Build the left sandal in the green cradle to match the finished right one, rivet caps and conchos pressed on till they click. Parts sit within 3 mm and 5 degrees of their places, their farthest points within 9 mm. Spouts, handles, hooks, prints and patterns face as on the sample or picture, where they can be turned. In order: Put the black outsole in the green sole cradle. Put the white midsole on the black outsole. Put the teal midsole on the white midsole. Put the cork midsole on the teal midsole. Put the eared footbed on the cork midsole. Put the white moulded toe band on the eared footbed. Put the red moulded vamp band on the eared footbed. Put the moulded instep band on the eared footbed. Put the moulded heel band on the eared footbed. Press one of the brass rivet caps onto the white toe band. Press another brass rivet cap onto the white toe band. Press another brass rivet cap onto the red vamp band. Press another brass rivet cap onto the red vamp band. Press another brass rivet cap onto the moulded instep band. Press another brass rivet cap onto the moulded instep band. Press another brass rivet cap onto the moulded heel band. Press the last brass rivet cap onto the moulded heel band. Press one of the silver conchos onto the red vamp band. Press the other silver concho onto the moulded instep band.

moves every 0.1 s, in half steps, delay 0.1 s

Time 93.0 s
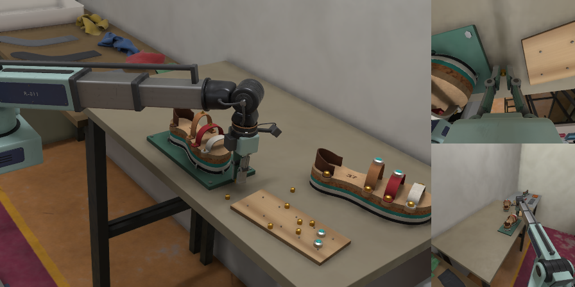C529 R529688552500600501546501411011e506633559

R491404564500488500500
R487418584500486500500
R486444602500482500500
R486466608500482500500
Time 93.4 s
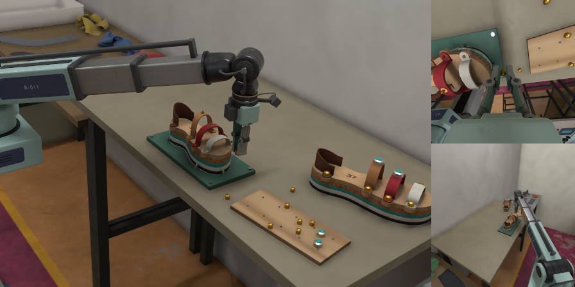C529 R528669561500600500551500414011e504618567

R488498596500482500500
R489522574500486500500
R493536544
R496534522
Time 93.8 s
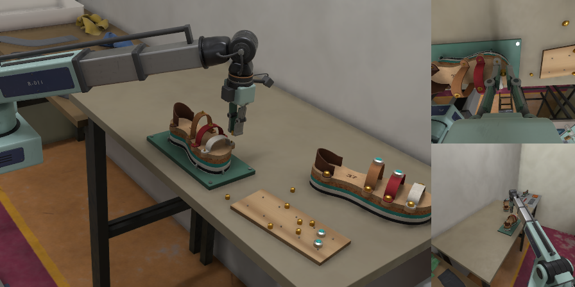C529 R526666578500600500559500419011e502616582

hold
hold
hold
hold
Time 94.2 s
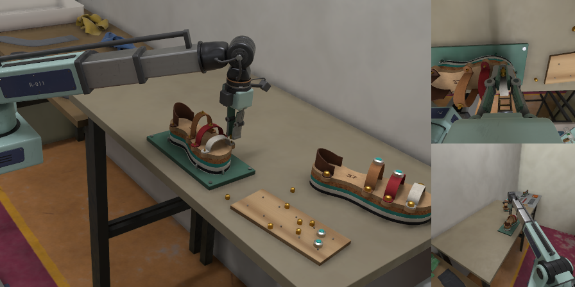C529 R525670581500600500560500420011e501620584

R502506500
R502512500
R502518500
R500520500
R500520500
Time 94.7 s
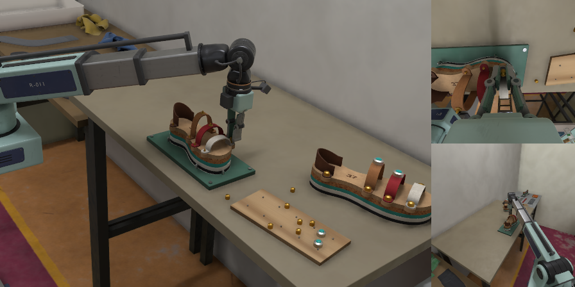C529 R526672581500600500560500420011e501621584

R500522500
R500524500
R500528500
R500528500
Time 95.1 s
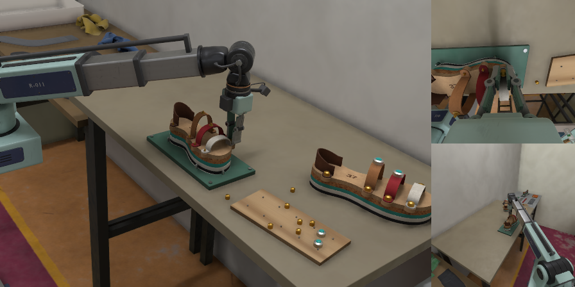C529 R526674581500600500560500420012e501623584

R500522500
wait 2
R500508500
R500498500
R500496500
